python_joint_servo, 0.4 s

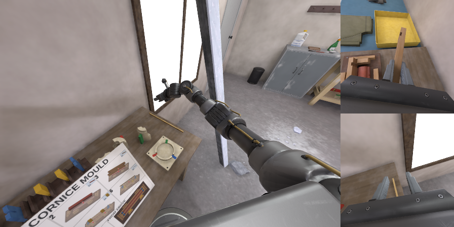R joints 64 11 -43 49 -44 -26 -130, 815 -86 184, 65 44 -62, 57 -82 0, 46. L joints 44 131 -103 128 -47 -48 19, -39 742 211, -26 68 -68, 93 36 1, 17. Torso joints 832. Base. Camera 130 -19 682, 70 -16 -69, -23 -97 0
right.servo_j([1.116, 0.187, -0.748, 0.859, -0.766, -0.460, -2.264])
right.gripper.move(0.046)
left.servo_j([0.766, 2.283, -1.800, 2.228, -0.822, -0.840, 0.337])
left.gripper.move(0.017)
torso.move(0.832)
base.move(0.000, 0.000, 0.000)

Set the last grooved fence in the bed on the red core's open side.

right.servo_j([1.114, 0.186, -0.749, 0.857, -0.764, -0.458, -2.266])
left.servo_j([0.581, 2.033, -1.844, 2.334, -1.121, -0.887, 1.123])
left.gripper.move(0.000)
torso.move(0.833)
base.move(0.000, 0.000, 0.001)
